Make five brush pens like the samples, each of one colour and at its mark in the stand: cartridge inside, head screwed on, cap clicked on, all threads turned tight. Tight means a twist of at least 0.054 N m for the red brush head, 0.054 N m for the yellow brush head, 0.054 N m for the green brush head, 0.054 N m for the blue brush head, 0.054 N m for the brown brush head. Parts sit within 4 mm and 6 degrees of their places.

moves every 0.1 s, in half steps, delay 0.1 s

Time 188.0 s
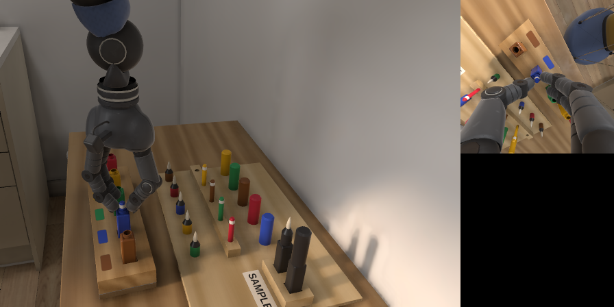C528 R458606394498600500405498532020t500481677i515517678m485531678e446476295

Ri500506500m500497500
Rm500495500
Rm500493500
Rm500493500
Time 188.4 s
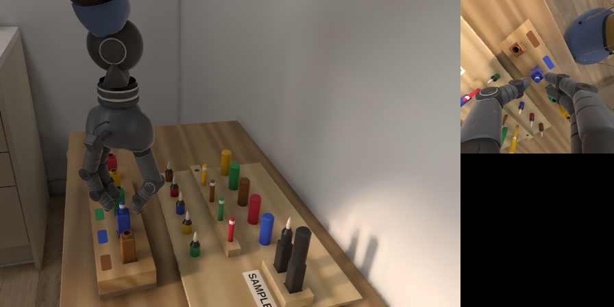C528 R458606394498600500405498532026t500476677i515522678m485527678e446476295

R498496502
R498482502
R500464502
R510438507
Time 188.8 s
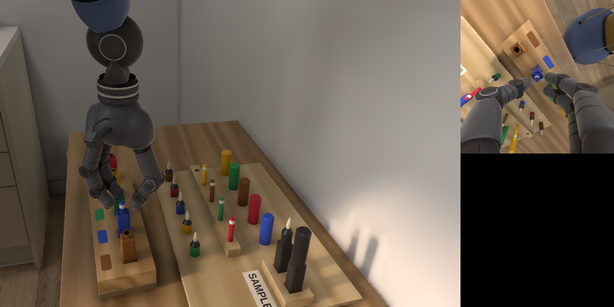C528 R458602394498600500405498532024t500476677i515522678m485522678e445474295

R527422516e480460503
R556438528e493468524
R584466539e511490543
R595496544e525508556
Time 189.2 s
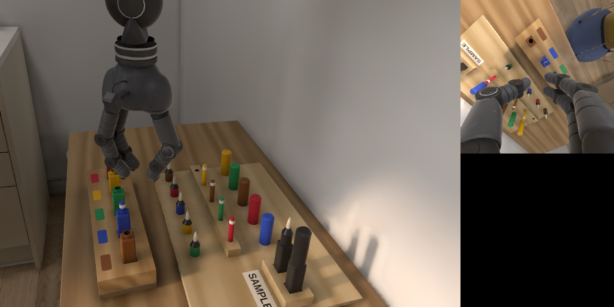C528 R470590400498600500405498532024t500476677i515523678m485522678e444467300

R598516542500500498500e528518560
R592528540500498496500
R584536537
R570544532498500496500
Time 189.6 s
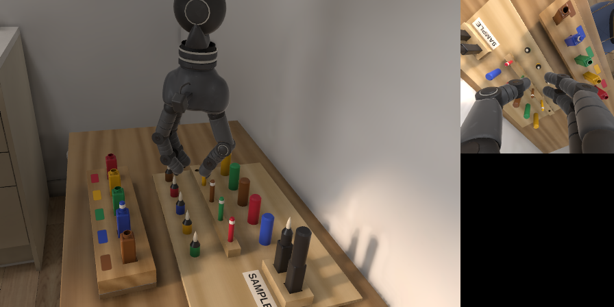C528 R491595409498600500405498531024t500476677i515523678m485522678e450472314

R556546528
R539540518
R521532509500500496500
R508520504
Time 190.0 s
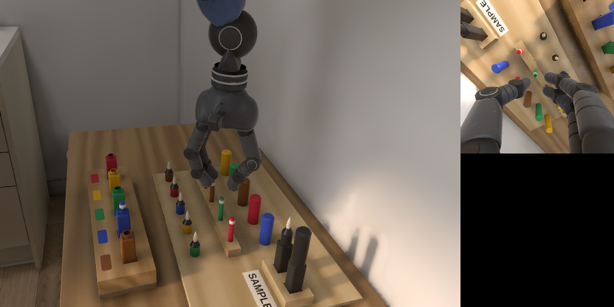C528 R500604413499600499405499531024t500476677i515523678m485522678e455479321

R500510504e504506504
hold
hold
hold
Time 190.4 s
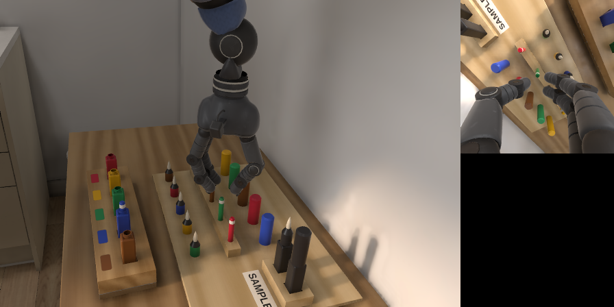C528 R500606413500600500405500531024t500476677i515523678m485522678e455479322

hold
R498510502
R498520502
R498526502
R498526502
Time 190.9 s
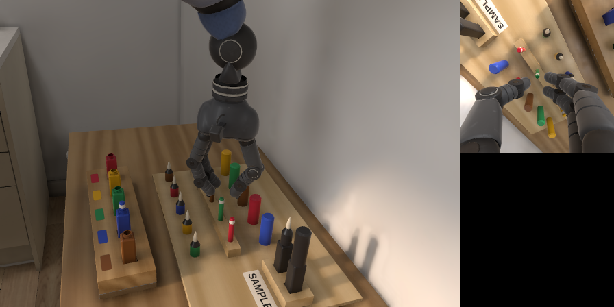C528 R501609413500600500405500531024t500476677i515523678m485522678e456482322

R498520502
R498510502
R496502502
hold
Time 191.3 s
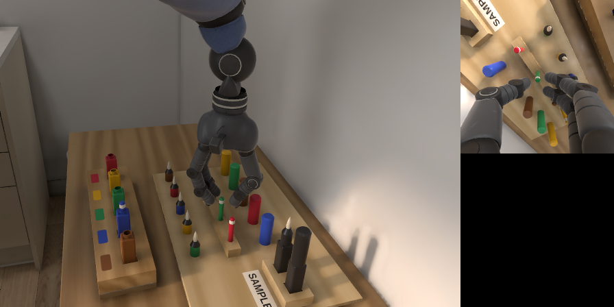C528 R501613413500600500405500531024t500476677i515523678m485522678e457484322

hold
hold
Rt500512500i500493501
hold
Ri500492501
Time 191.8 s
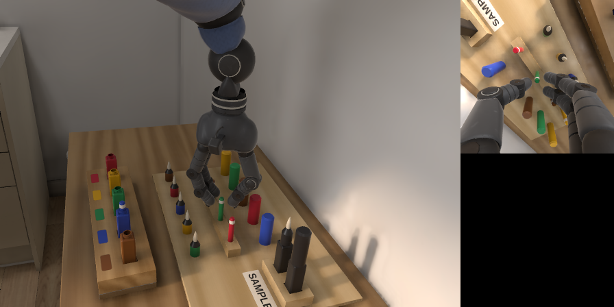C528 R500613413500600500405500531014t500484677i515518679m485522678e457484322

Ri500492499
hold
hold
Rt500502499i500494498
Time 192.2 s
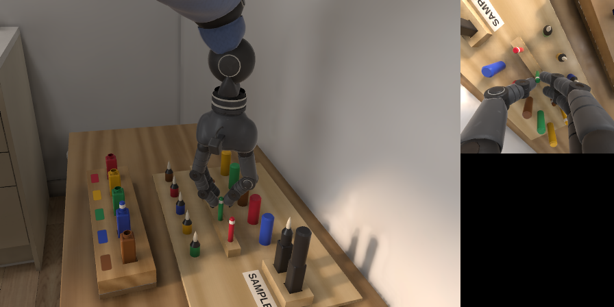C528 R500613413500600500405500531008t500487677i515513679m485522678e457484322

Rt500503498i500493498
Ri500491497
Rt500504498i500491497
Rt500505498
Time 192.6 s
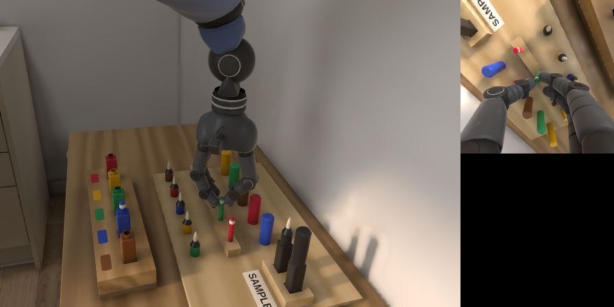C528 R500613413500600500405500531007t500487677i515510678m485522678e457484322

Rt500506498
R498496502
R498482502
R496460502
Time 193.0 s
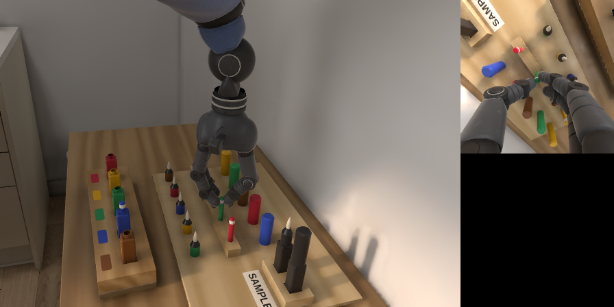C528 R500612413500600500405500531006t500487677i515510678m485522678e457483322

R488430501e482462493
R474410500e475448486
R444410499e471448476
R416426497e472456468
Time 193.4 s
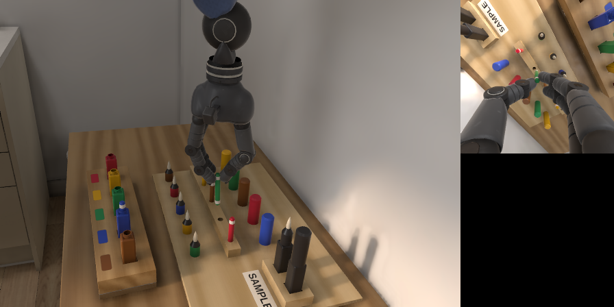C528 R494596413501600500405501531006t500487677i515511679m485522678e451472318

R400442496e474464464
R394454495e476470466
R392466495e480478469
R392476495e484484473
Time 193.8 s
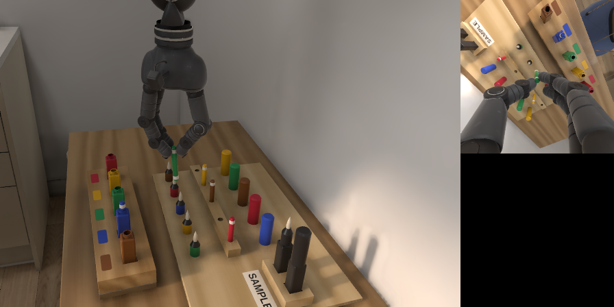C528 R472585411501600500405501531006t500487677i515511679m485522678e445464310

R400490496e489492479
R416500499e497500486
R440510500e502508492
R462516502e506512494
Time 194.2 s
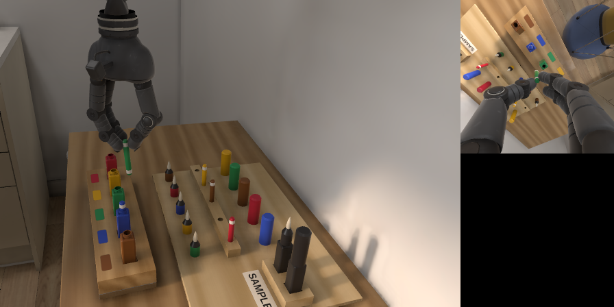C528 R454585410501600500405501531006t500487677i515511679m485522678e443463307

R478514501e506512496
R492508502e504508496
hold
hold
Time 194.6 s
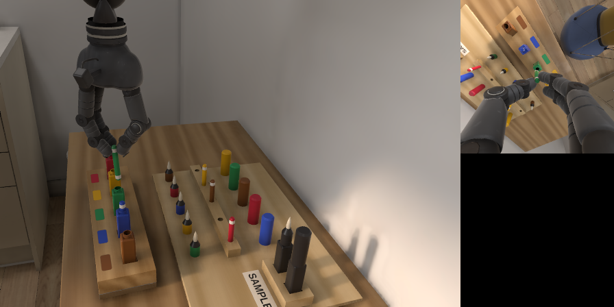C528 R452587410500600500405500531006t500487677i515511679m485522678e444464308

hold
R498506502500498504500
R498516502500498506500
R500516502500500504500
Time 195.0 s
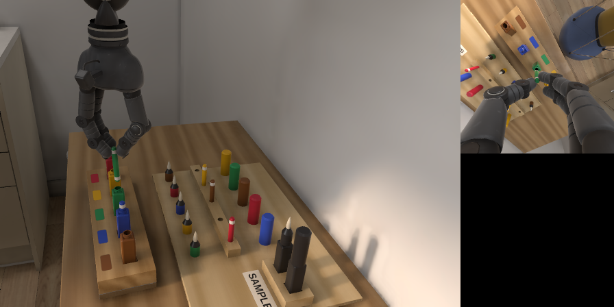C528 R452588410498600500405498530006t500487677i515511679m485522678e444464308

R498510502500500502500
R498504502
hold
hold
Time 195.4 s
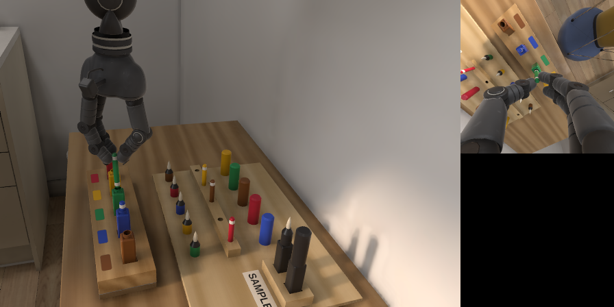C528 R452591410496600499405497530006t500487677i515511679m485522678e446467308

R498500504
R498502504
R498508502
R498514502
R498528502500498502500
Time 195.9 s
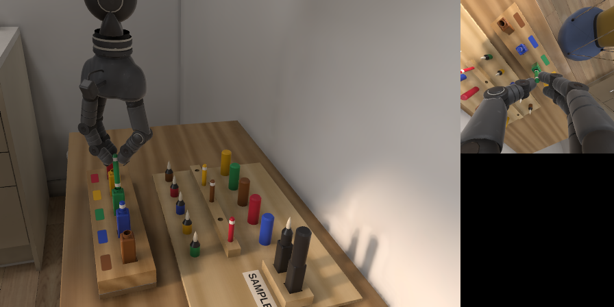C528 R452592410497600499405497530006t500487677i515511679m485522678e447468308

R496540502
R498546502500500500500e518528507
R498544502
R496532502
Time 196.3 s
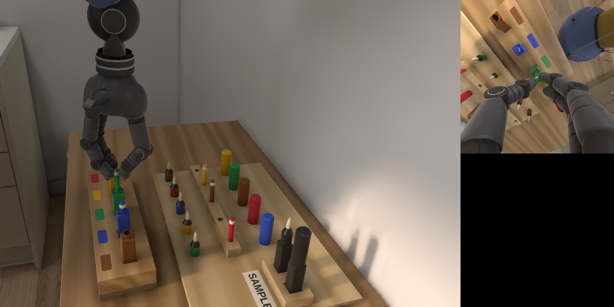C528 R452602410496600499405496530006t500487677i515511679m485522678e450474310

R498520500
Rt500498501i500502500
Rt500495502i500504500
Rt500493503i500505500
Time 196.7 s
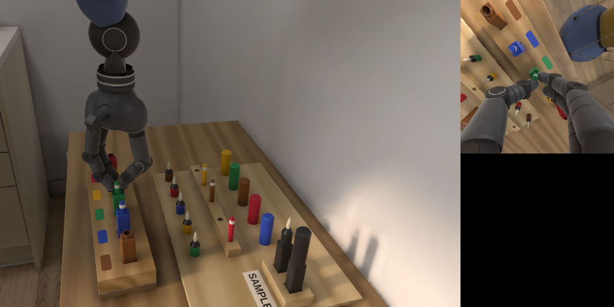C528 R452605410496600500405496530004t500490676i515510678m485522678e451476310

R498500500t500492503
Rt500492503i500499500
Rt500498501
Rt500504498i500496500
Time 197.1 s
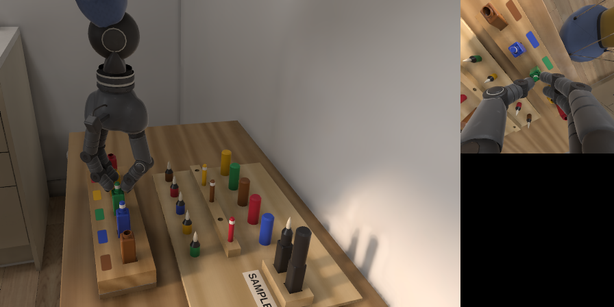C528 R452606410496600500405496530013t500482679i515513678m485522678e451476310

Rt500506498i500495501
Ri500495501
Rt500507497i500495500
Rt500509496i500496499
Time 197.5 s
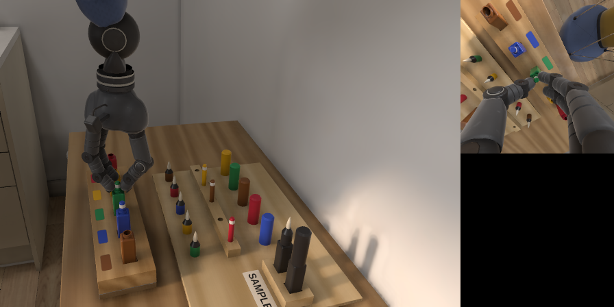C528 R452605410496600500405496530008t500485678i515510679m485522678e451476310

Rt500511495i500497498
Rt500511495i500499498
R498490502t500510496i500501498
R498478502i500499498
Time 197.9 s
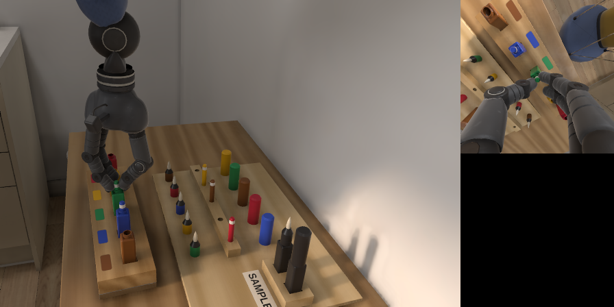C528 R452605410496600499405496530005t500490675i515513679m485522678e451475310

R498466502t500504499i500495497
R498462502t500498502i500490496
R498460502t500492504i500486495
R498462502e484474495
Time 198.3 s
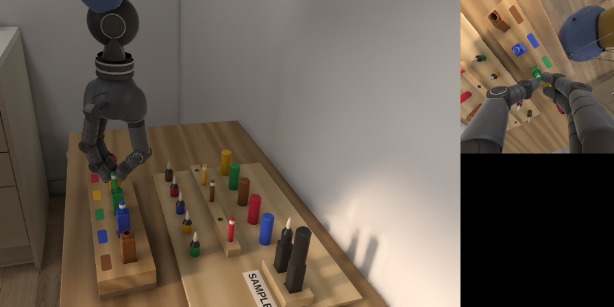C528 R452599410496600500405496530003t500492676i515512677m485522678e449471309

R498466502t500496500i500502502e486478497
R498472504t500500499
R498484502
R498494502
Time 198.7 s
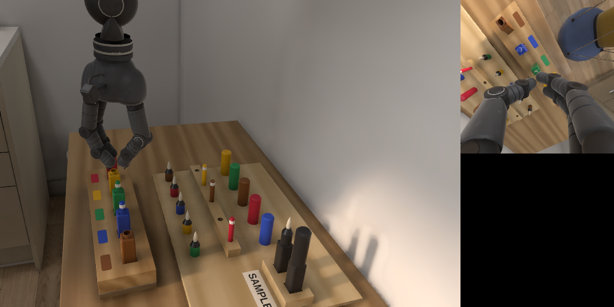C528 R452592410496600500405496530006t500487677i515509678m485522678e446467308

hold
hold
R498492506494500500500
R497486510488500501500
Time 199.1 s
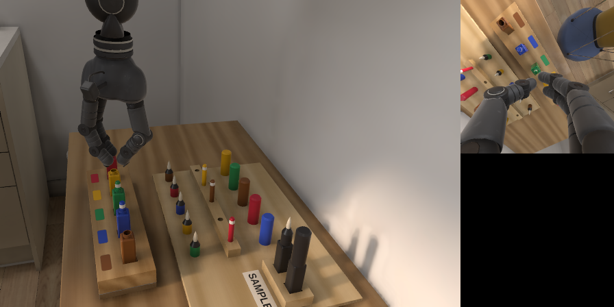C528 R452592410496600499405496530006t500487677i515510678m485522678e446467310

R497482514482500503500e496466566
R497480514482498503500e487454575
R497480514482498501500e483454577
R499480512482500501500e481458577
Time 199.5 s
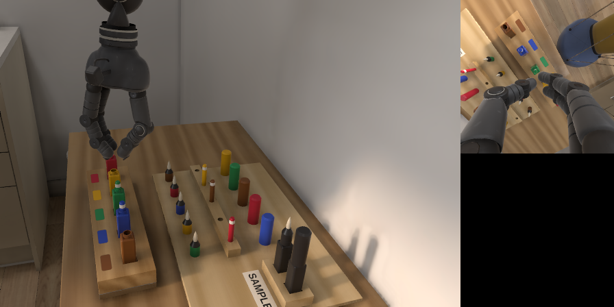C528 R452588412494599487404498529006t500487677i515510678m485522678e444457325

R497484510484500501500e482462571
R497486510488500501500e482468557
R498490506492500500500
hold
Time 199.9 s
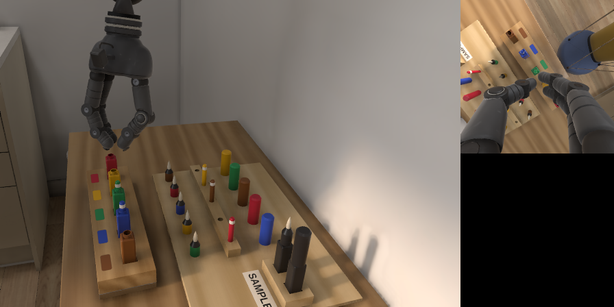C528 R451585414493597476404501529006t500487677i515510678m485522678e440450337

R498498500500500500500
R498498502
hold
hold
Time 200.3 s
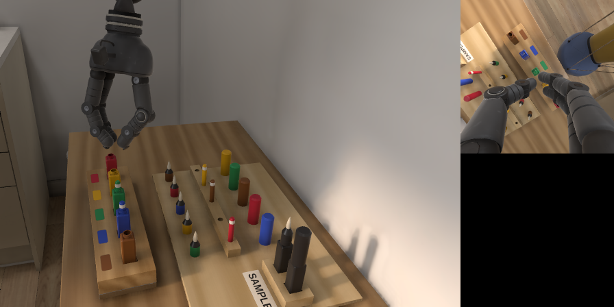C528 R452585413493597476404501529006t500487677i515510678m485522678e440450337

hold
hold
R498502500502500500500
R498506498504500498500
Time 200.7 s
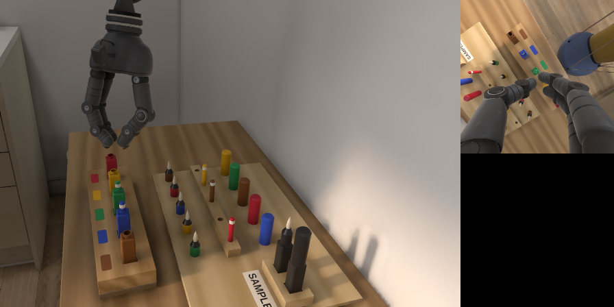C528 R452585414494597476404501529006t500487677i515510678m485522678e440451337

R498510498
R498514500
R496528502
R498540502
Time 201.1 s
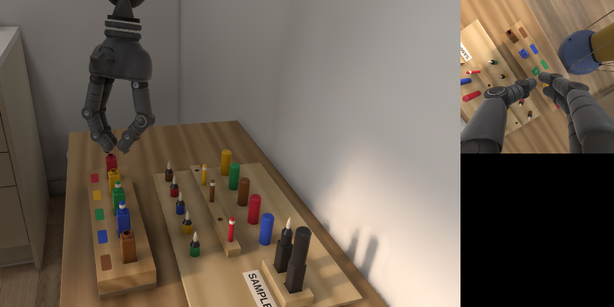C528 R452589413494597478404501529006t500487677i515510678m485522678e442454336

R498544502
R498544502e517526511
R498532502
R496518502
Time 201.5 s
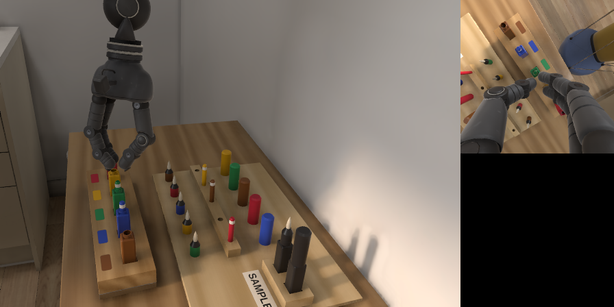C528 R452599413494597478404501529006t500487677i515510678m485522678e445459338

R496508502
hold
hold
hold
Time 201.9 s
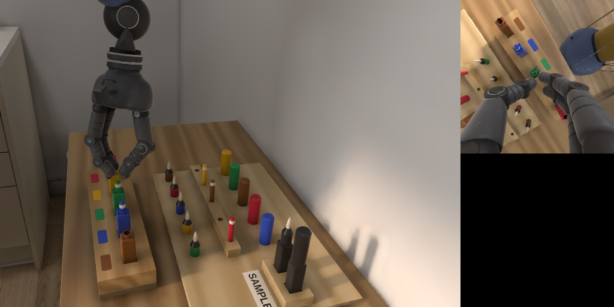C528 R451601413494597478404501529006t500487677i515510678m485522678e446460338

R498486502
R498476502
R498470502
R498468502
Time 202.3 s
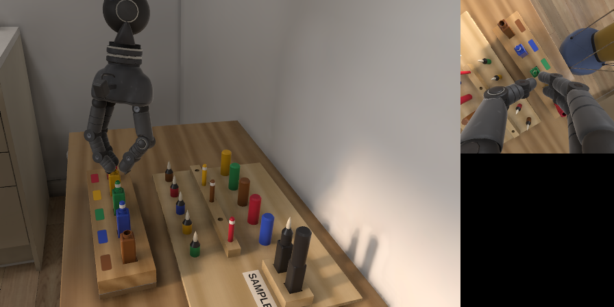C528 R451597413494597478404501529006t500487677i515510678m485522678e445457337

R498466502
R498466502
R498472502
R498480502
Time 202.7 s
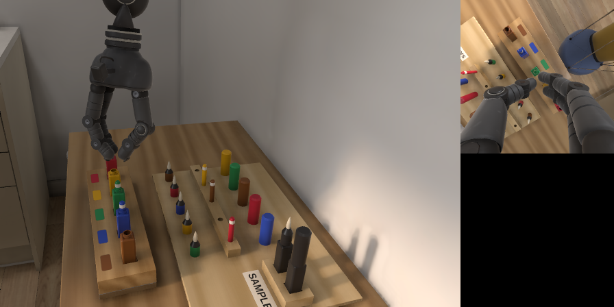C528 R451590413494597478404501529006t500487677i515510678m485522678e442454336

R498488502
hold
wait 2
R500502502500498502500
R500504502
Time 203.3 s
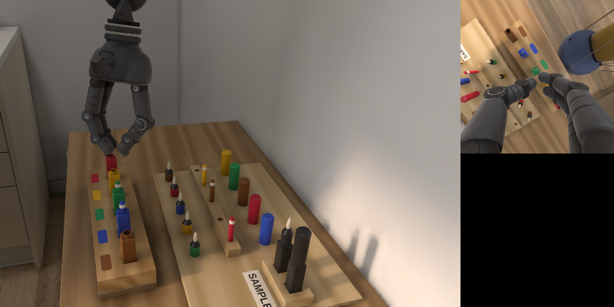C528 R451589413494597478404501529006t500487677i515510678m485522678e442453336

R498508502
R498514502e506508506
R498528502
R498540504
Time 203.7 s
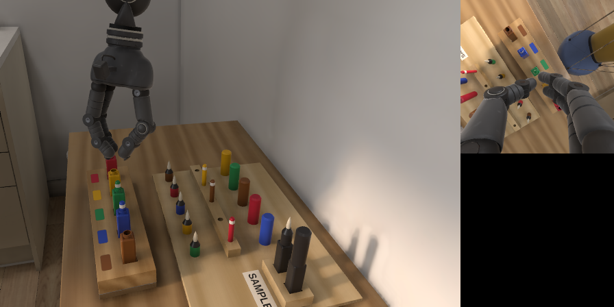C528 R452592413493597478404500528006t500487677i515510678m485522678e443455337

R498548502
R498544500
R496532500
R496518502
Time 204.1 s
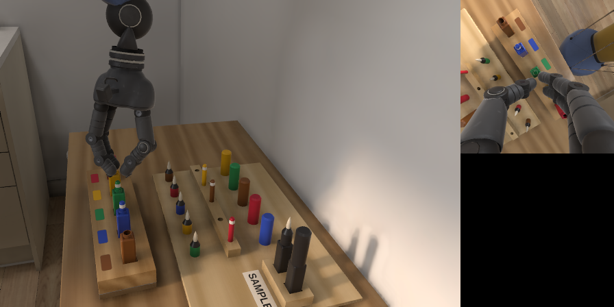C528 R452602413493597478404500529006t500487677i515510678m485522678e447462338

hold
R498500502
hold
hold
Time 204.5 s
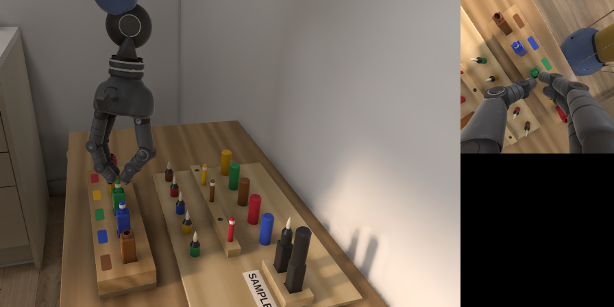C528 R452604413493597478404500528006t500487677i515510678m485522678e448463339

R498486502
R498476502e490484499
R496468502
R498464504
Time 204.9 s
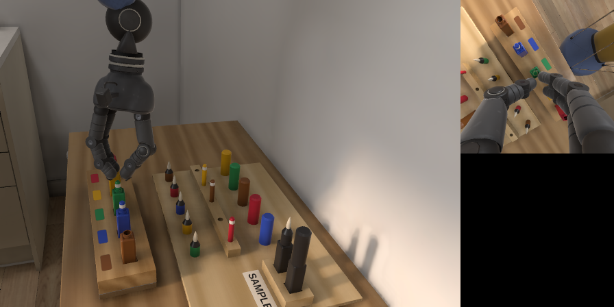C528 R452600413493597478404500528006t500487677i515510678m485522678e446459338

R498464502
R498466500
R498470502
R498476504
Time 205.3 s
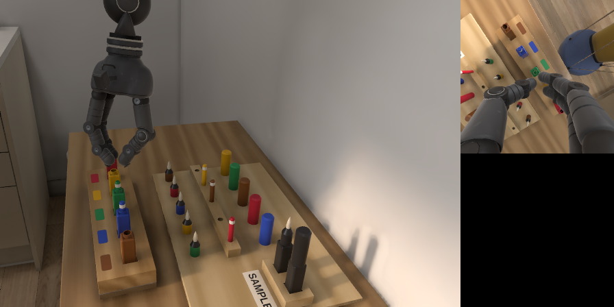C528 R452593413494597478404500528006t500487677i515510678m485522678e443455336

R498486502
hold
hold
hold
R498502504500500502500
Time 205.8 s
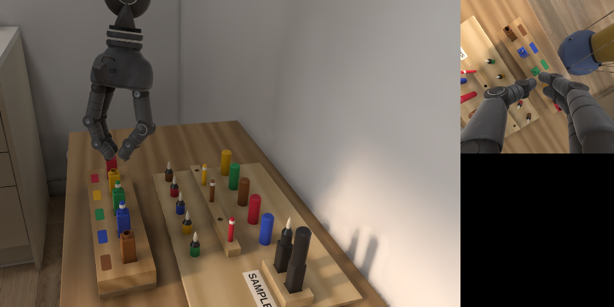C528 R452591413493597478404500528006t500487677i515510678m485522678e443455336

R498504504
R500508502
R498514502
R498528502e512518507
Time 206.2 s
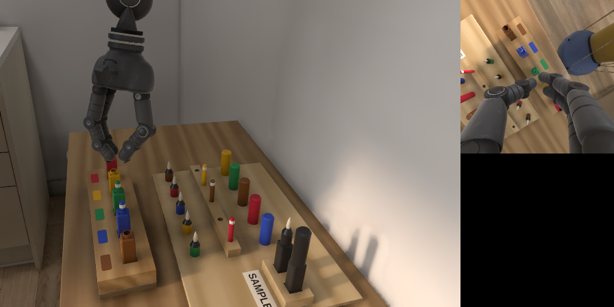C528 R452593413492597478404499528006t500487677i515510678m485522678e444456336

R498540502e515524509
R498544502e519530509
R498544502e522532507
R498532502
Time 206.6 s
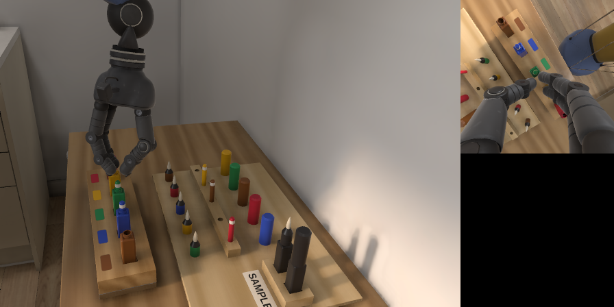C528 R452602413492597478404499529006t500487677i515510678m485522678e448462339

R498518502
R496508502
hold
hold
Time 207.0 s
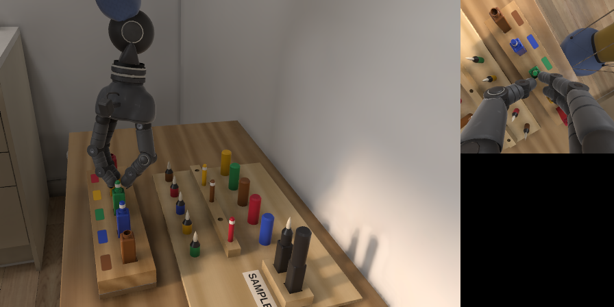C528 R452606413492597478404499528006t500487677i515510678m485522678e449464340

hold
Rt500489500i500511500
Ri500512500
hold
R498494500t500496500
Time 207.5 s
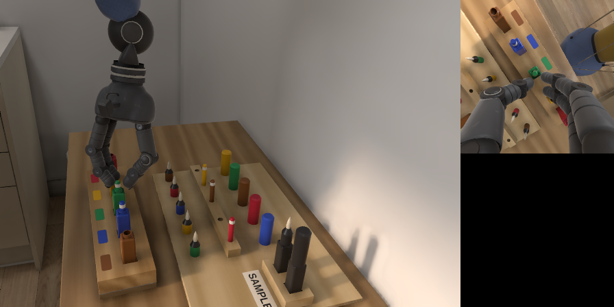C528 R452606413492597478404499528018t500480677i515518678m485522678e449464339

R498482502
R500464502
R510438507502498500500
R525422512504498498500e473458482
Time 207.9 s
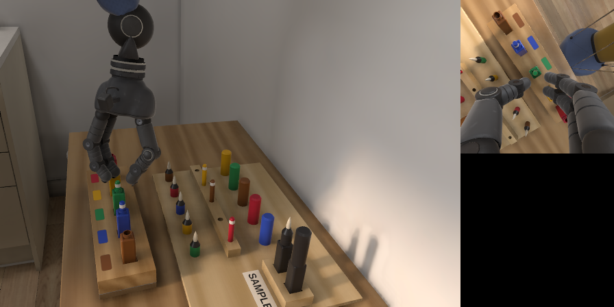C528 R452601413492597478404499528024t500476677i515522678m485522678e446460337

R557436520508500496500e481472487
R584464527512500497500e497498490
R598494532514500497500e512520495
R598514532514500495500
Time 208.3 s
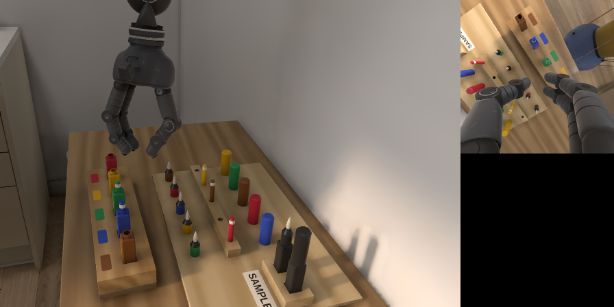C528 R467590418494599485404498528024t500476677i515522678m485522678e444457335

R594528532512500493500
R586538529512500493500
R573544527512500493500e528548504
R559546520510500493500e524544503
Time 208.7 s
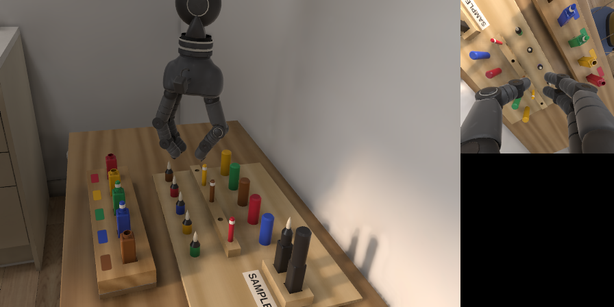C528 R487597425497600495404499528024t500476677i515522678m485522678e450466337

R539540514506500494500
R521532509504500496500
R508520506
R500512502
